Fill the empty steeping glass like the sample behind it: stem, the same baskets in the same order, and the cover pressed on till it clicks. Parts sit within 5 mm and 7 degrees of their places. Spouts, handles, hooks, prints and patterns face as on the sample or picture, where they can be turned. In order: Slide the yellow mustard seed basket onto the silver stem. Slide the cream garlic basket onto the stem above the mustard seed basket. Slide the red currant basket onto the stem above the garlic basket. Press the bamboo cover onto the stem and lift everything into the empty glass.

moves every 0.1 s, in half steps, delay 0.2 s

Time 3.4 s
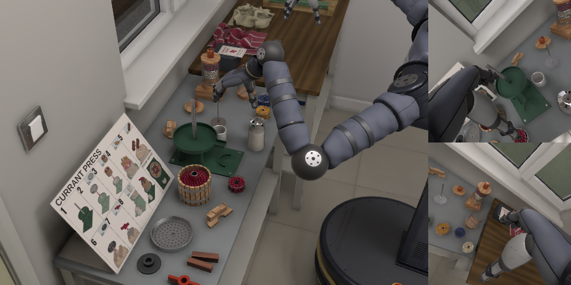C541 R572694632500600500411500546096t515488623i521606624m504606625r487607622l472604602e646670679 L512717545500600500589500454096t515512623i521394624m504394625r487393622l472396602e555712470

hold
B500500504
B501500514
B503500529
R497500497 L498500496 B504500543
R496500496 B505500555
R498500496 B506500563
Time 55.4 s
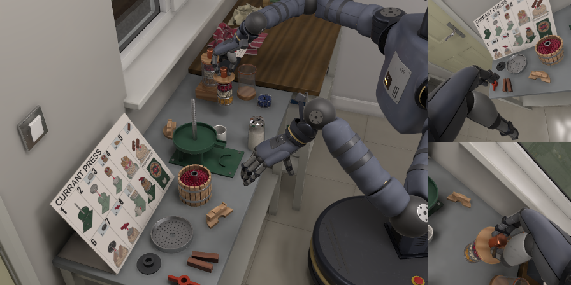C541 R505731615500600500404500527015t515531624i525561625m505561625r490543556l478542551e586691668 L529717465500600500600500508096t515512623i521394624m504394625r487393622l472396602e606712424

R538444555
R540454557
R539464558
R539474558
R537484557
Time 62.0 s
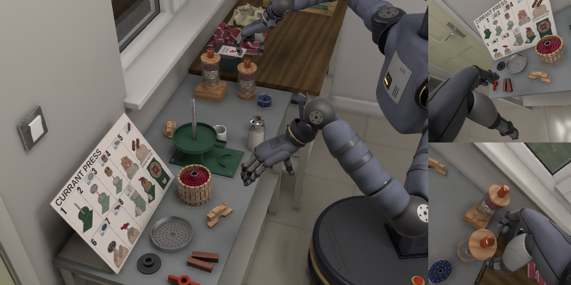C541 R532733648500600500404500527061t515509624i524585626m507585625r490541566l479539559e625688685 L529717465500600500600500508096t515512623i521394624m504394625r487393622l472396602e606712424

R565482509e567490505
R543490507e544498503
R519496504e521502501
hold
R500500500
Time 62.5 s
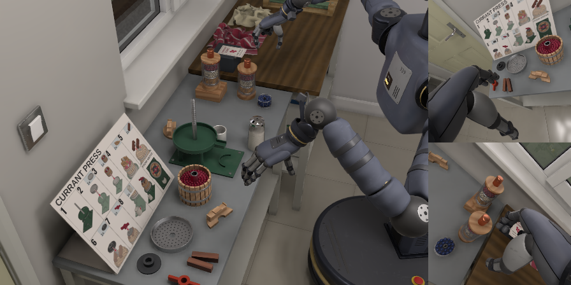C541 R547729650499600500404499527061t515509624i524585626m507585625r490540566l479539559e639686686 L529717465500600500600500508096t515512623i521394624m504394625r487393622l472396602e606712424

hold
hold
hold
hold
hold
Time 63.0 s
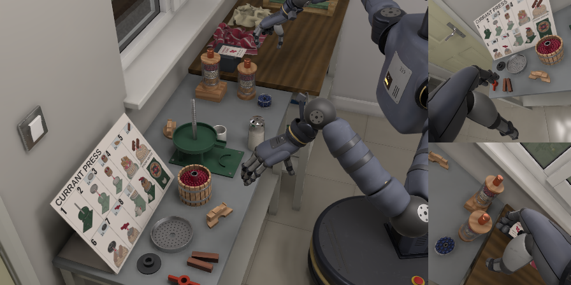C541 R547729650500600500404500527061t515509624i524585626m507585625r490540566l479539559e640686686 L529717465500600500600500508096t515512623i521394624m504394625r487393622l472396602e606712424

hold
hold
hold
hold
hold
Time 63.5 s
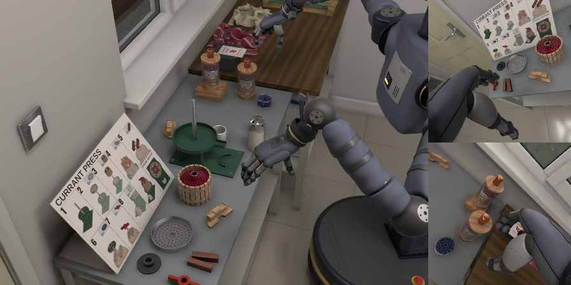C541 R547729650500600500404500527061t515509624i524585626m507585625r490540566l479539559e640686686 L529717465500600500600500508096t515512623i521394624m504394625r487393622l472396602e606712424

done
